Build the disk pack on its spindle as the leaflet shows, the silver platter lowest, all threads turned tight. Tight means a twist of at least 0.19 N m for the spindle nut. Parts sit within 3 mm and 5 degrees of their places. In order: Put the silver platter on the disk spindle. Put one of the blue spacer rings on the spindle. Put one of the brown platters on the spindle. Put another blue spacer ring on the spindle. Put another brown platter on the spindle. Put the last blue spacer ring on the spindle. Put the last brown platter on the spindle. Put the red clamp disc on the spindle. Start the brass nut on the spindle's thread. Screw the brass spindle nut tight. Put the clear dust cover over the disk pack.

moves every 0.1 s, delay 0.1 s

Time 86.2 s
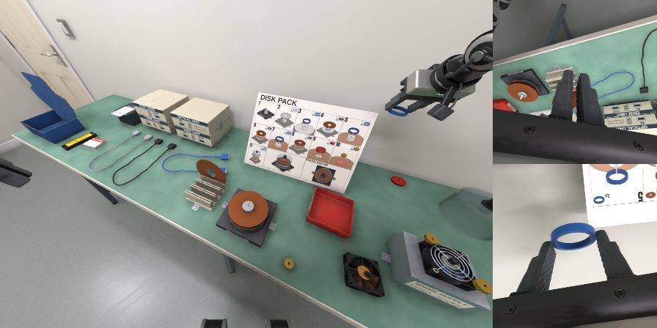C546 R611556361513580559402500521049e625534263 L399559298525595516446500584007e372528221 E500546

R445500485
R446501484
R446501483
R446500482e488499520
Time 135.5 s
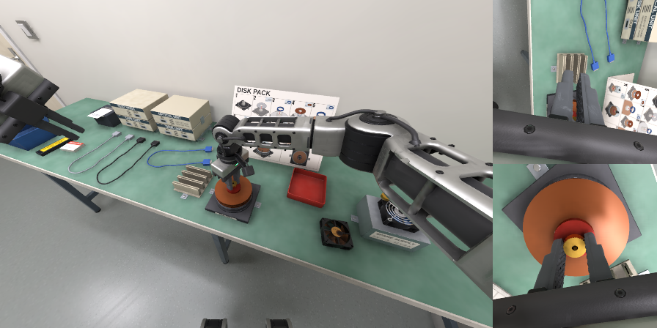C546 R491611334501600499432500427024e555542304 L415548320500588548542456580007e372525241 E500546

R500500501501556500500
R501500501501557500500
R501500501501557500500e501507499
R501500501500557500500
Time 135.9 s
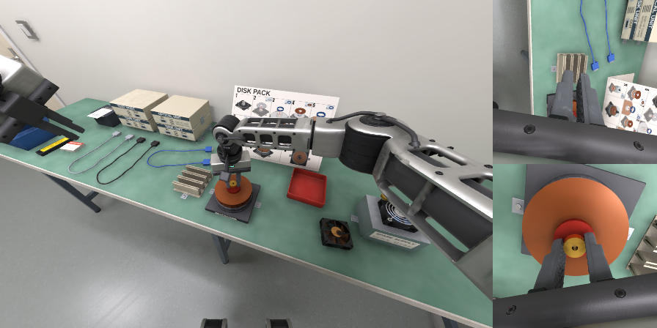C546 R491611334500600499400500495024e555543304 L415548320500588548542456580007e372525241 E500546

R501500501500557500500
R501500501500557499500
R501500501501557499500
R501500501501557499500
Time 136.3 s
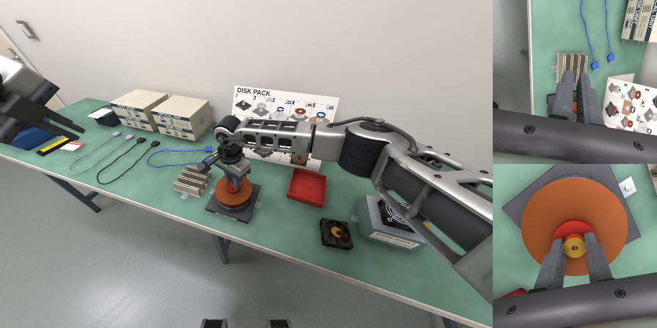C546 R491612334500600499429501571024e556545304 L415548320500588548542456580007e372525241 E500546

R501500501500557499500
R501500501500557500500
R501500501500557500500
R501500501500557499500
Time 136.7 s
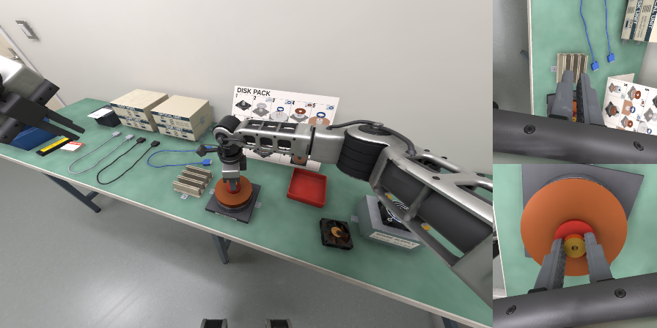C546 R491612334500600499504501600024e556547303 L415548320500588548542456580007e372525241 E500546

R501500501500557499500
R501500500501557499500
R501500500501557499500
R501500500500557500500
